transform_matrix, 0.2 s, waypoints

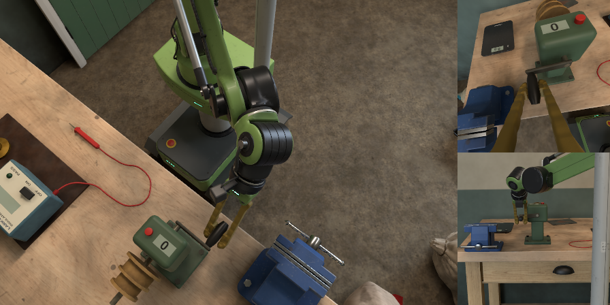R 514 475 979, 61 1 -80, 1 -100 -1, 20. Camera 595 602 1751, -30 -27 -92, -63 78 -3
matrix: 0.796 0.008 0.605 0.514 0.001 -1.000 0.012 0.475 0.605 -0.009 -0.796 0.979; gripper: 0.020

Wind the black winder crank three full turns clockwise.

matrix: 0.792 0.009 0.611 0.513 0.007 -1.000 0.006 0.459 0.611 0.000 -0.792 1.031; gripper: 0.000
